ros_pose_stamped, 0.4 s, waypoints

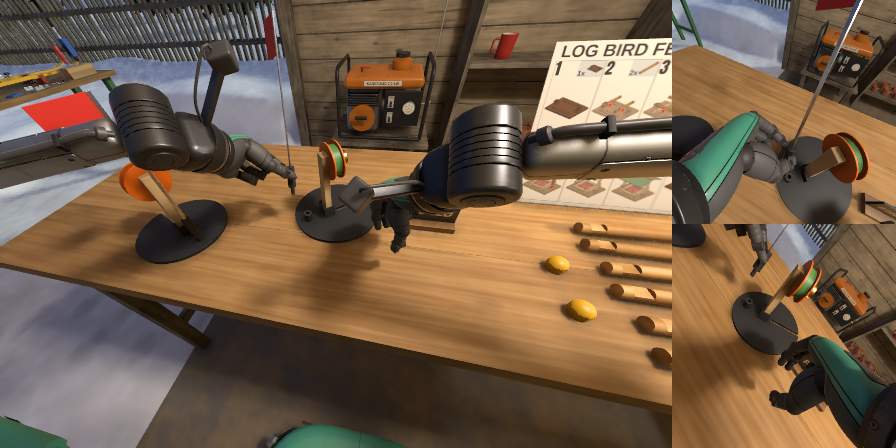R 482 -6 58, -1 -1 -100, 91 42 -1, 40, tips 15 19 125, 23 74 126, 7 74 125, -10 40 66, -21 39 60. L 553 192 119, 34 -59 -73, -76 -63 16, 2, tips 18 -35 123, 18 -60 125, 6 -45 63, -10 -43 56, -22 -42 51. Base. Head 11 30. Camera 215 18 355, 67 17 -72, 19 -98 -6
right_pose: {position: {x: 0.4822, y: -0.0065, z: 0.0579}, orientation: {x: -0.540, y: -0.842, z: 0.007, w: 0.002}}
right_gripper: {position: 0.0402}
right_thumb: {thumb_x: 0.0149, thumb_y: 0.0190, thumb_z: 0.1245}
right_index: {index_x: 0.0234, index_y: 0.0743, index_z: 0.1257}
right_middle: {middle_x: 0.0068, middle_y: 0.0741, middle_z: 0.1253}
right_ring: {ring_x: -0.0099, ring_y: 0.0401, ring_z: 0.0660}
right_little: {little_x: -0.0212, little_y: 0.0391, little_z: 0.0597}
left_pose: {position: {x: 0.5530, y: 0.1917, z: 0.1190}, orientation: {x: 0.854, y: -0.371, z: 0.292, w: 0.219}}
left_gripper: {position: 0.0021}
left_thumb: {thumb_x: 0.0182, thumb_y: -0.0350, thumb_z: 0.1235}
left_index: {index_x: 0.0176, index_y: -0.0596, index_z: 0.1252}
left_middle: {middle_x: 0.0063, middle_y: -0.0447, middle_z: 0.0630}
left_ring: {ring_x: -0.0100, ring_y: -0.0432, ring_z: 0.0558}
left_little: {little_x: -0.0219, little_y: -0.0419, little_z: 0.0511}
base: {forward: 0.0000, left: 0.0000, turn_left: 0.000}
head: {pan: 0.198, tilt: 0.516}

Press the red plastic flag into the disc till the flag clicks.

right_pose: {position: {x: 0.4823, y: -0.0065, z: 0.0578}, orientation: {x: -0.540, y: -0.842, z: 0.007, w: 0.002}}
right_gripper: {position: 0.0406}
right_thumb: {thumb_x: 0.0153, thumb_y: 0.0186, thumb_z: 0.1247}
right_index: {index_x: 0.0231, index_y: 0.0742, index_z: 0.1255}
right_middle: {middle_x: 0.0068, middle_y: 0.0735, middle_z: 0.1253}
right_ring: {ring_x: -0.0099, ring_y: 0.0402, ring_z: 0.0657}
right_little: {little_x: -0.0215, little_y: 0.0397, little_z: 0.0592}
left_pose: {position: {x: 0.5476, y: 0.1727, z: 0.0934}, orientation: {x: 0.831, y: -0.357, z: 0.341, w: 0.256}}
left_gripper: {position: 0.0000}
left_thumb: {thumb_x: 0.0192, thumb_y: -0.0450, thumb_z: 0.1205}
left_index: {index_x: 0.0178, index_y: -0.0483, index_z: 0.1209}
left_middle: {middle_x: 0.0063, middle_y: -0.0457, middle_z: 0.0620}
left_ring: {ring_x: -0.0102, ring_y: -0.0434, ring_z: 0.0555}
left_little: {little_x: -0.0213, little_y: -0.0412, little_z: 0.0512}
head: {pan: 0.196, tilt: 0.517}
